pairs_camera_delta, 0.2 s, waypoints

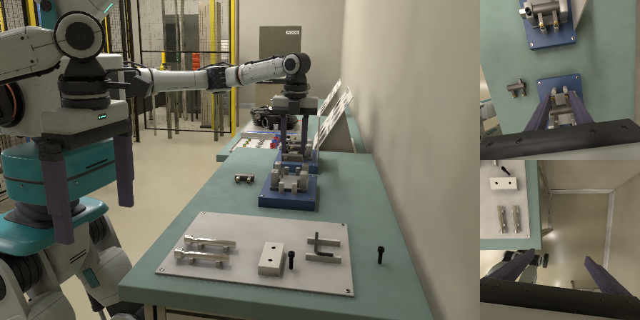R -213 83 623, 0 96 28, -35 26 -90, 128. L 159 -22 1236, -1 96 27, 98 6 -19, 45. Base. Camera 1282, 0 -96 -28

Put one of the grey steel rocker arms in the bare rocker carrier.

R: position x=+0 y=+0 z=+1 | L: position x=-1 y=-1 z=+0 rotation rx=+0.0 ry=-0.1 rz=-0.1 grip=-10
